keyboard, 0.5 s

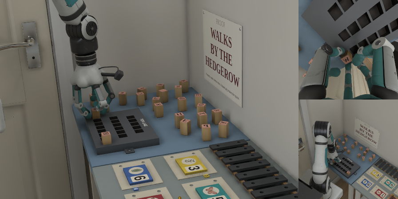R -198 520 1360, 2 100 2, -97 2 -25, 28, tips 0 -29 146, 26 -9 108, 11 15 146, -11 15 146, -26 -8 108. Camera 559, -2 34 94, 100 6 0

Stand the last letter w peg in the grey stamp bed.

> r20 x1
